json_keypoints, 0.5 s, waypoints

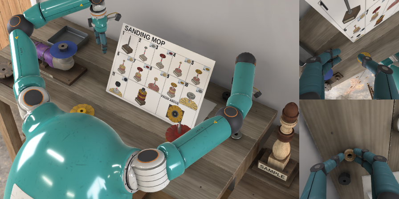R 685 -241 18, 0 -1 -100, -99 13 0, 21, tips 0 -20 145, 12 18 146, -12 19 146. L 501 281 228, 0 0 -100, -64 -77 0, 42, tips 0 30 145, 12 -29 146, -12 -29 147. Base. Camera -601 -761 1468, 56 42 -72, 57 -82 -3
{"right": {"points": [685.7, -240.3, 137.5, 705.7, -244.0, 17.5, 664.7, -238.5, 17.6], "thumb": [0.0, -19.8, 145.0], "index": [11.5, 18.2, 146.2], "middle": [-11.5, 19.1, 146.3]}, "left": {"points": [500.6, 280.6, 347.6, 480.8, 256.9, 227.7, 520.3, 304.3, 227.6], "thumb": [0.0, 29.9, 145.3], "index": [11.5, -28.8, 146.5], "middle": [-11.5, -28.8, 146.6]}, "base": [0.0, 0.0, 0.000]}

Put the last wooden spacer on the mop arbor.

{"right": {"points": [657.9, -235.3, 177.5, 670.7, -238.1, 57.5, 644.0, -234.5, 57.6], "thumb": [0.0, -11.0, 142.1], "index": [11.5, 12.3, 144.2], "middle": [-11.5, 12.2, 144.3]}, "left": {"points": [501.0, 281.1, 347.7, 480.5, 256.8, 227.9, 520.3, 304.6, 227.5], "thumb": [0.0, 30.3, 145.3], "index": [11.5, -29.3, 146.4], "middle": [-11.5, -29.2, 146.5]}, "base": [-0.7, 0.4, 0.000]}
